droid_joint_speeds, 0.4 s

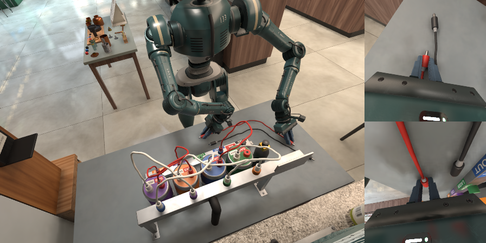R joints 61 5 -117 86 62 -100 4, 307 -106 16, 2 -61 -79, 100 3 0, 16. L joints 36 48 -73 91 14 -55 82, 505 298 16, 57 17 -81, 29 -96 1, 16. Torso joints 475. Base. Camera 869 -318 868, -63 11 -76, 30 95 -10

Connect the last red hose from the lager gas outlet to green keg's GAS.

[0.07, 0.05, 0.05, 0.14, 0.05, -0.07, 0.02, 1.00, 0.05, 0.07, 0.02, 0.18, 0.10, -0.14, -0.02, 1.00, 0.001, 0.000, 0.000, 0.000]
